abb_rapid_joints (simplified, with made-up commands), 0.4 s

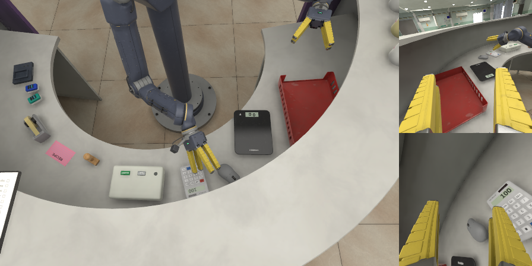R joints 4 14 17 112 151 68 70, 585 -546 892, 75 -51 -41, -55 -13 -83, 101. L joints 36 24 -20 83 123 -77 137, 687 104 1010, 25 -95 -16, -97 -25 -3, 110. Camera 716 -713 1840, -23 28 -93, 84 54 -5
T_ROB_R: MoveAbsJ [3.9,13.8,17.3,112.3,150.9,68.3,69.7], v10, fine, tool0;
T_ROB_R: g_MoveTo 101.2;
T_ROB_L: MoveAbsJ [35.6,23.8,-20.2,82.9,123.4,-76.6,136.7], v10, fine, tool0;
T_ROB_L: g_MoveTo 110.1;

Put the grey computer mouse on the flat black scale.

T_ROB_R: MoveAbsJ [5.6,29.9,-0.7,107.3,157.3,73.2,46.2], v200, fine, tool0;
T_ROB_R: g_MoveTo 101.0;
T_ROB_L: g_MoveTo 110.2;
